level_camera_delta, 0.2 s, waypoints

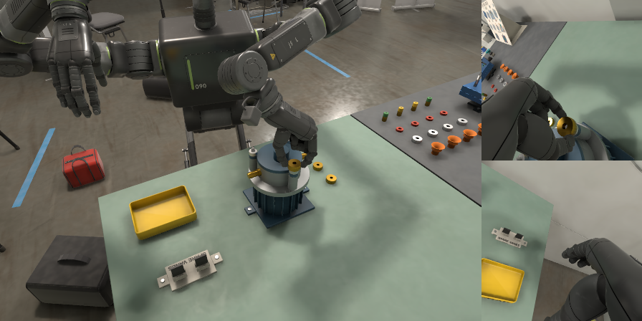R -300 288 558, 0 100 0, 17 0 -99, 96, tips 15 -12 123, 21 106 124, 4 106 125, -13 107 122, -28 104 102. L 94 437 501, 0 100 -1, -100 0 6, 13, tips 13 -27 124, 16 -66 125, 6 -45 63, -10 -43 56, -22 -42 51. Base. Camera 1417, -3 65 76, 100 5 0

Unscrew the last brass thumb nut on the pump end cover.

R500500500t500500500 L499500500501441500487t503490498i501510498m500500500r500500500l500500500 B500500500
